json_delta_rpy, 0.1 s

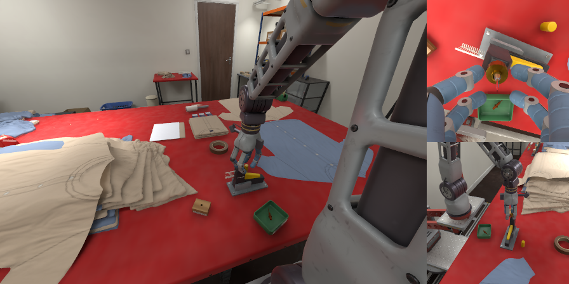R 684 -65 148, 0 0 -100, 38 -93 0, 31, tips 18 -23 146, 18 24 147, -18 23 147, -18 -23 146. Base. Camera 321 165 527, 80 -23 -55, -28 -96 0

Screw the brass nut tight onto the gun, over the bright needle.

{"arm": {"position": {"x": 2.5, "y": -2.4, "z": 0.6}, "rotation": {"roll": 0.0, "pitch": 0.1, "yaw": 12.5}, "grip": 0.25}}
